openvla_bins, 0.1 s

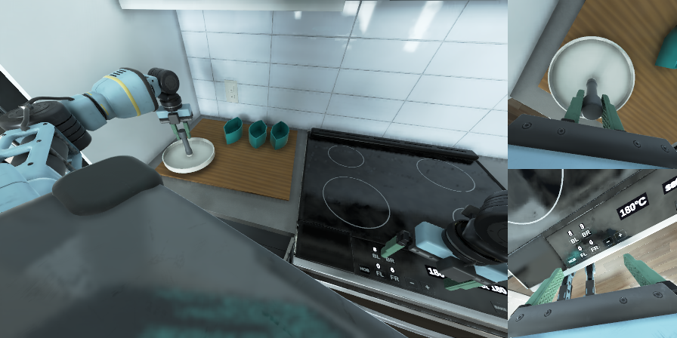R 365 220 380, 0 71 71, 85 37 -37, 110. L -287 -137 691, 1 70 71, 99 -12 11, 31. Base. Head 32 45. Camera 1439, 0 -71 -71

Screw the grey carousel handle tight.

128 128 128 128 128 128 255 128 127 127 128 129 128 2 128 128 128 128 128
